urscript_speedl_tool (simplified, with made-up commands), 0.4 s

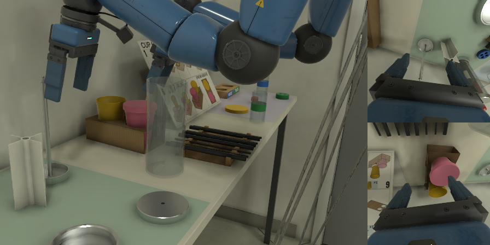R -69 197 972, -35 93 8, -24 -1 -97, 94. L -220 155 687, -22 97 5, -22 0 -98, 94. Base. Camera 362, 1 30 95, 100 -4 0

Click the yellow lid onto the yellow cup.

right: speedl(in_tool([0.106, -0.211, -0.022, 0.26, 0.01, 0.67]), a=5)
right: rq_move(0)
left: speedl(in_tool([0.000, 0.000, 0.000, 0.00, 0.00, 0.00]), a=5)
left: rq_move(1)
set_base([0.000, 0.000, 0.000])
